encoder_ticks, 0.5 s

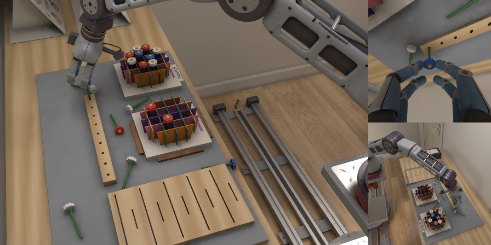R joints 47 58 57 13 45 -122, 857 -580 104, 35 -15 -93, 39 92 0, 20, tips 18 -18 147, 18 19 147, -18 15 146, -18 -15 146. Torso joints 438. Base. Camera 862 333 777, -23 -68 -70, -95 32 0
2586,2706,2698,2190,2563,662,20,18,-18,147,18,19,147,-18,15,146,-18,-15,146,438,0,0,2048

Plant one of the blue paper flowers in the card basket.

2586,2677,2692,2183,2597,673,5,19,-16,146,18,15,146,-18,15,146,-18,-15,146,438,0,0,2048
